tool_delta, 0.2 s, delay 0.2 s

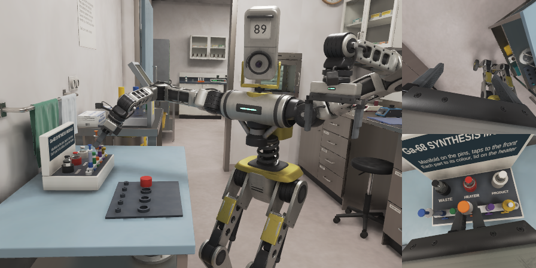R -415 321 1238, -58 81 -9, -15 0 99, 14. L 338 149 789, 0 100 0, -74 0 68, 110. Base. Camera 1268, 1 21 98, 100 -3 0

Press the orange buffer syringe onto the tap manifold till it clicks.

R494503513499500500486 L500500500 B500500500
